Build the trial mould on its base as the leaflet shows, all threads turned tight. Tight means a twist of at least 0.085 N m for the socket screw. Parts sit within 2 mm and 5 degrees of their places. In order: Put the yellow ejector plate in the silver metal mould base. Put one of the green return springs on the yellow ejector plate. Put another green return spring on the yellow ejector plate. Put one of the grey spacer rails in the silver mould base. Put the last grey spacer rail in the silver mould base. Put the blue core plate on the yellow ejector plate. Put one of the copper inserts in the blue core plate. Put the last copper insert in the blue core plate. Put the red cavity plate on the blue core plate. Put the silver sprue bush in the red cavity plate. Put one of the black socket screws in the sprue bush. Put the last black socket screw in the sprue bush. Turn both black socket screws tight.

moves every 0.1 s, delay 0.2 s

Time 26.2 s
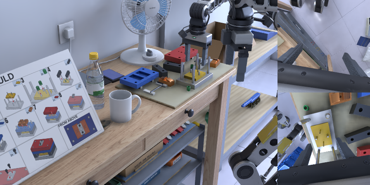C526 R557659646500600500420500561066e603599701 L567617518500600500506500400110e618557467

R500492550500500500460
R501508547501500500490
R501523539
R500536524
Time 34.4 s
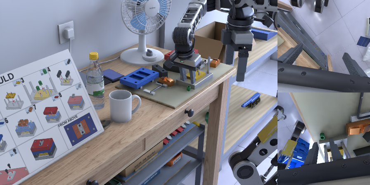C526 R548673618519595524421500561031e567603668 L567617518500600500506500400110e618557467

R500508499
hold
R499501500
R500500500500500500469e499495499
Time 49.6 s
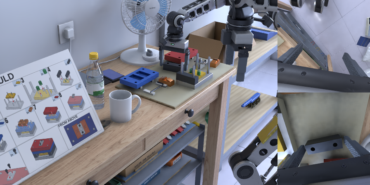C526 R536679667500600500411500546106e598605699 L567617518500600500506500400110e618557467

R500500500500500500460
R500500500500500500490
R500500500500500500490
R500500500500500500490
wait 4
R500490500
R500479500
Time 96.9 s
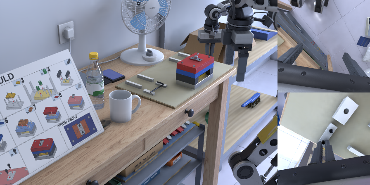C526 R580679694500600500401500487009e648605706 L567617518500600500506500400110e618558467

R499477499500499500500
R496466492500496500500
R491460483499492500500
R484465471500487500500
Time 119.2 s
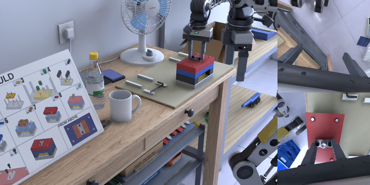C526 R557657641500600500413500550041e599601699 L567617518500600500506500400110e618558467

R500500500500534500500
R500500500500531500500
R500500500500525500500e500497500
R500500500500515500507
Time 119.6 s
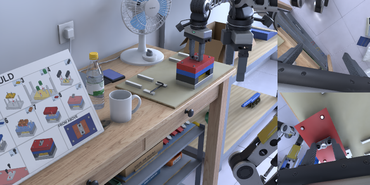C526 R557657641500600500449500586039e599602699 L567617518500600500506500400110e618558467

R500500500500490500500
R500500500500465500500
R500500500500450500500
R500500500500444500500
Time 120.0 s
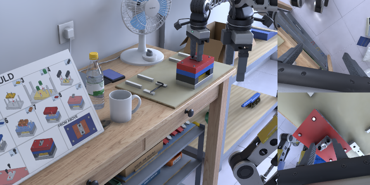C526 R557657641500600500452500587046e599601699 L567617518500600500506500400110e618557467

R500500500500442500500e500497499
R500500500500446500500
R500499500500466500500
R500500500500487500500
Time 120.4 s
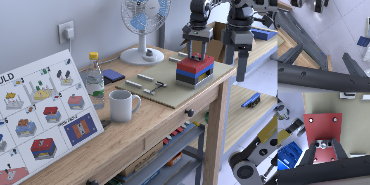C526 R557657641500600500403500524046e599601699 L567617518500600500506500400110e618558467

hold
hold
hold
R501500500500507500482
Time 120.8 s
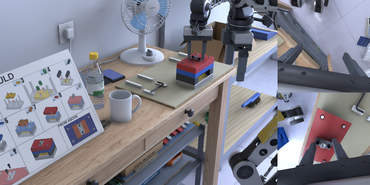C526 R557657641500600500400500503046e599601699 L567617518500600500506500400110e618557467

R501500500500515500500
R500500500500523500500
R500500500500529500500
R500500501500533500500
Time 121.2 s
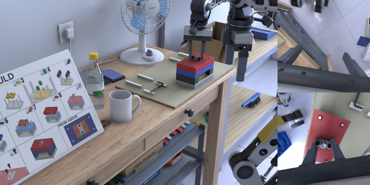C526 R557657641500600500402500522038e599601699 L567617518500600500506500400110e618557467

R500499500500535500500
R500499500500537500500
R500500500500536500500
R500500500500534500500
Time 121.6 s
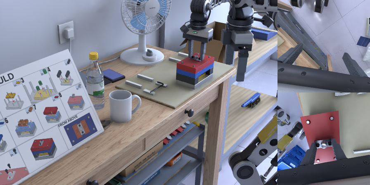C526 R557657641500600500425500566041e599602699 L567617518500600500506500400110e618557467

R500500500500531500500e500496499
R500500500500525500500
R500500500500515500507
R500500500500490500500
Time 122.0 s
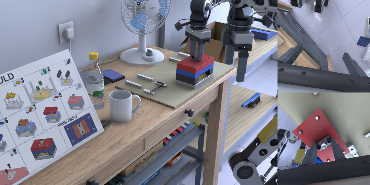C526 R557657641500600500462500592037e599601699 L567617518500600500506500400110e618558467

R500500500500465500500
R500500500500449500500
R500500500500443500500
R500500500500441500500
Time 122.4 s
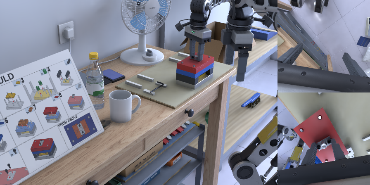C526 R557657641500600500429500571046e599601699 L567617518500600500506500400110e618558467

R501500500500446500482e500499500
R501500500500472500500
R500500500500501500500
R500500500500520500500
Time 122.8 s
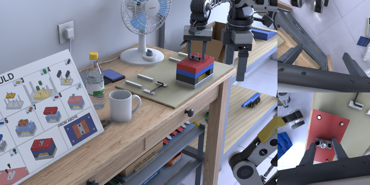C526 R557657641500600500400500509036e599601699 L567617518500600500506500400110e618557467

R500500500500529500500
R500500500500534500500
R500500500500536500500
R500500500500536500500e500497499
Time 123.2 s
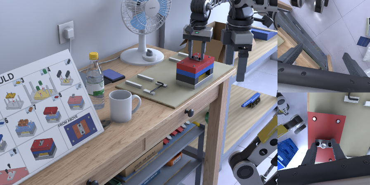C526 R557657641500600500410500544041e599602699 L567617518500600500506500400110e618557467

R500500500500536500500
R500500500500534500500
R500500500500531500500
R500500500500525500500
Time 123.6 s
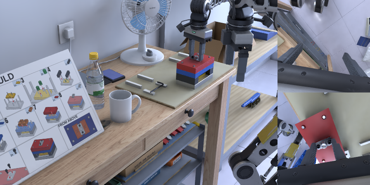C526 R557657641500600500444500583040e599601699 L567617518500600500506500400110e618558467

R500500500500515500507
R500500500500490500500
R501500500500465500500
R501500500500450500500
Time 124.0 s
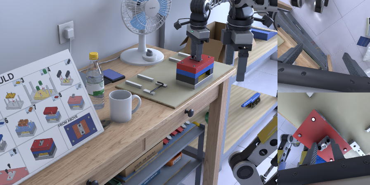C526 R557657641500600500459500591046e599601699 L567617518500600500506500400110e618558467

R500500500500444500500e500496499
R499500500500442500500
R499500500500447500482
R500500500500473500500
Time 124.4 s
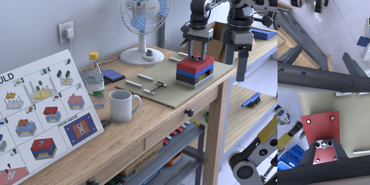C526 R557657641500600500406500534046e599601699 L567617518500600500506500400110e618558467

R500500500500501500500
R500500500500520500500
R500500500500529500500
R500500501500534500500
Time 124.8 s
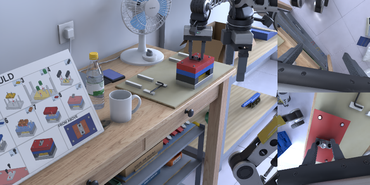C526 R557657641500600500402500522038e599601699 L567617518500600500506500400110e618558467

R500500500500536500500
R500500500500537500500
R500500500500536500500
R500500500500534500500
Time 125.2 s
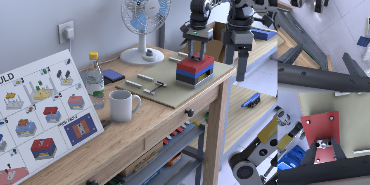C526 R557657641500600500425500566041e599602699 L567617518500600500506500400110e618558467

R500500500500531500500e500498500
R500500500500525500500
R500500500500515500507
R500500500500490500500
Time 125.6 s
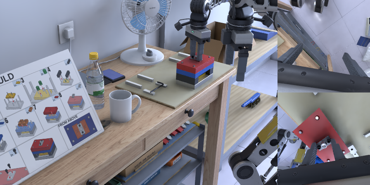C526 R557657641500600500462500592037e599601699 L567617518500600500506500400110e618557467

R500500500500465500500
R500500500500450500500
R500500500500444500500e500497499
R500500500500442500500
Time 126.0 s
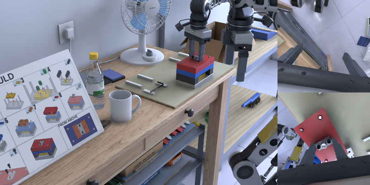C526 R557657641500600500429500570046e599602699 L567617518500600500506500400110e618557467

R500500500500446500500
R501500500500466500500
R500500500500487500500
R500500500
